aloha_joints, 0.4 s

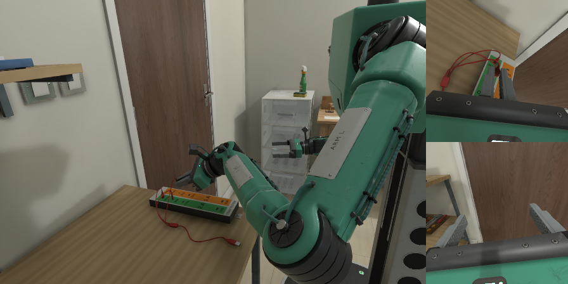R joints -44 -4 22 113 -53 31 -126, 330 -349 23, 99 9 -7, 9 -99 11, 110. L joints 34 45 -66 117 -6 -62 -89, 601 175 111, 85 -10 -51, 5 -96 28, 9. Torso joints 716. Base. Camera 276 839 517, 28 -89 -35, -96 -27 -6
[0.596, 0.783, -1.148, 2.035, -0.103, -1.074, -1.560, 0.08, -0.762, -0.076, 0.386, 1.980, -0.923, 0.546, -2.202, 1.00, 0.716, 0.000, 0.000, 0.000]

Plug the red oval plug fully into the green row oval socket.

[0.578, 0.774, -1.270, 1.957, -0.328, -1.001, -1.698, 0.00, -0.762, -0.076, 0.386, 1.980, -0.923, 0.546, -2.201, 1.00, 0.716, 0.000, 0.000, 0.000]
